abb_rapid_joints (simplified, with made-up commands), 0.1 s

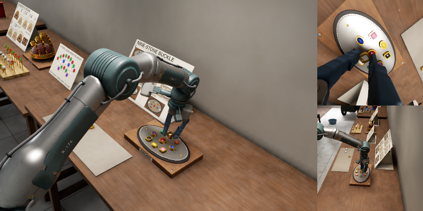R joints 3 50 69 10 66 -31, 700 3 86, -7 17 -98, -38 91 18, 27. Torso joints 158. Base. Camera -77 -452 785, 71 46 -54, 58 -81 7
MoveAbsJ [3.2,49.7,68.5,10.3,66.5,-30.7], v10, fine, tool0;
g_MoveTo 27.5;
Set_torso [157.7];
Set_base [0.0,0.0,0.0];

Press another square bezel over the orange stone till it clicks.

MoveAbsJ [4.7,54.0,62.6,8.7,69.3,-39.4], v300, fine, tool0;
g_MoveTo 13.7;
Set_base [0.1,-0.1,0.0];
